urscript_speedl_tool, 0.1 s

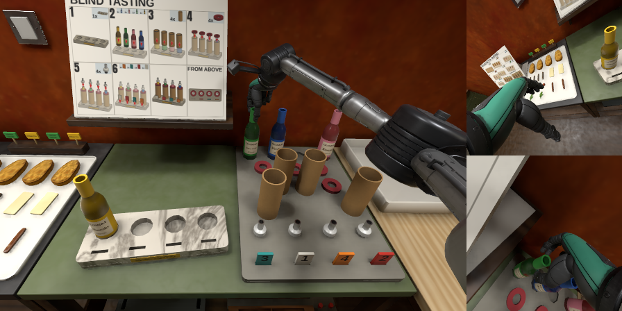R 79 348 659, -2 100 -1, -11 0 99, 44, tips 15 17 124, 23 76 126, 7 76 125, -10 40 66, -21 39 60. L -486 295 137, 0 100 0, 37 0 -93, 96, tips 15 12 123, 21 -106 124, 4 -106 125, -13 -107 122, -28 -104 102. Base. Head -22 33. Camera 537, 2 62 78, 100 -4 0

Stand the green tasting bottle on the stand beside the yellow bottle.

speedl(in_tool([0.000, 0.000, 0.000, 0.00, 0.00, 0.00]), a=5) # right
rq_move(138) # right
set_thumb([0.000, 0.000, 0.000]) # right
set_index([0.000, 0.000, 0.000]) # right
set_middle([0.000, 0.000, 0.000]) # right
set_ring([0.000, 0.000, 0.000]) # right
set_little([0.000, 0.000, 0.000]) # right
speedl(in_tool([0.000, 0.000, 0.000, 0.00, 0.00, 0.00]), a=5) # left
rq_move(0) # left
set_thumb([0.000, 0.000, 0.000]) # left
set_index([0.000, 0.000, 0.000]) # left
set_middle([0.000, 0.000, 0.000]) # left
set_ring([0.000, 0.000, 0.000]) # left
set_little([0.000, 0.000, 0.000]) # left
set_base([0.000, 0.000, 0.00])
set_head([0.00, 0.00])
